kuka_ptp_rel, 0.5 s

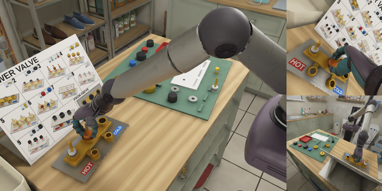R joints -47 56 -25 81 33 12 -6, 619 322 914, 0 0 -100, 97 26 0, 26, tips 14 26 124, 23 67 125, 6 67 125, -10 43 56, -22 42 51. Torso joints 742. Base. Camera 115 682 1577, 45 -62 -64, -81 -59 0

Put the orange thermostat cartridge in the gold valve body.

PTP_REL {A1 -0.57, A2 -1.26, A3 -0.86, A4 0.39, A5 -0.31, A6 1.10, A7 0.28}
GRIP(36.2)
SET_thumb({thumb_x -2.0, thumb_y -31.3, thumb_z 7.3})
SET_index({index_x 1.5, index_y 19.5, index_z 4.0})
SET_middle({middle_x 0.4, middle_y 19.7, middle_z 5.3})
SET_ring({ring_x 0.0, ring_y -0.6, ring_z 1.0})
